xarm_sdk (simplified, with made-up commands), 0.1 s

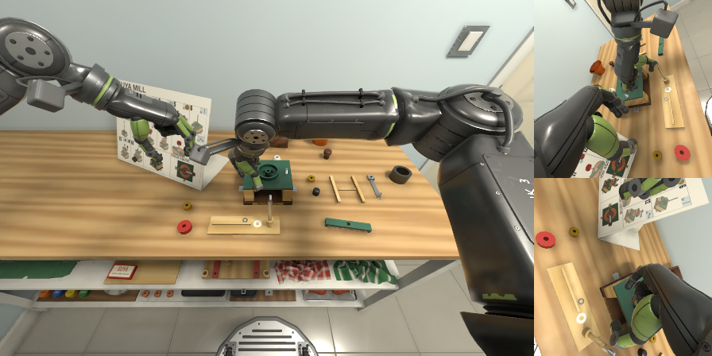R 432 50 144, -10 -19 -98, 82 54 -19, 38, tips 15 10 114, 15 83 115, 6 44 74, -9 40 66, -21 39 60. L 430 211 243, 0 -1 -100, -43 90 0, 44, tips 15 -17 124, 24 -76 125, 7 -77 126, -10 -40 66, -21 -39 59. Base. Head 0 46. Camera 103 2 499, 70 0 -72, 0 -100 0
right.set_servo_cartesian([432.5, 49.9, 143.9, -169.2, 5.9, 124.2])
right.set_gripper_position(335)
right.move_thumb(14.5, 10.5, 113.8)
right.move_index(14.6, 82.9, 115.2)
right.move_middle(6.4, 43.7, 74.4)
right.move_ring(-9.5, 40.2, 65.6)
right.move_little(-21.3, 39.2, 59.6)
left.set_servo_cartesian([430.0, 210.6, 242.9, -179.8, -0.3, -154.6])
left.set_gripper_position(393)
left.move_thumb(15.1, -17.1, 124.2)
left.move_index(23.8, -76.2, 125.3)
left.move_middle(6.6, -76.7, 125.5)
left.move_ring(-9.7, -40.2, 65.7)
left.move_little(-21.5, -39.3, 59.2)
base.move(0.0, 0.0, 0.0)
head.move(0.1, 45.7)

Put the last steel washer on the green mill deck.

right.set_servo_cartesian([398.7, 46.6, 119.1, -165.1, 10.6, 131.3])
right.set_gripper_position(334)
right.move_thumb(14.8, 10.6, 113.8)
right.move_index(14.6, 82.6, 114.4)
right.move_middle(6.4, 44.0, 74.1)
right.move_ring(-9.5, 40.2, 65.3)
right.move_little(-21.0, 39.4, 59.2)
left.set_servo_cartesian([430.2, 210.7, 243.3, -179.8, -0.3, -154.6])
left.set_gripper_position(392)
left.move_thumb(15.2, -17.2, 124.3)
left.move_index(23.8, -76.7, 125.3)
left.move_middle(6.5, -77.3, 125.5)
left.move_ring(-9.7, -39.8, 65.5)
left.move_little(-21.3, -39.3, 59.1)
base.move(0.1, -0.1, 0.0)
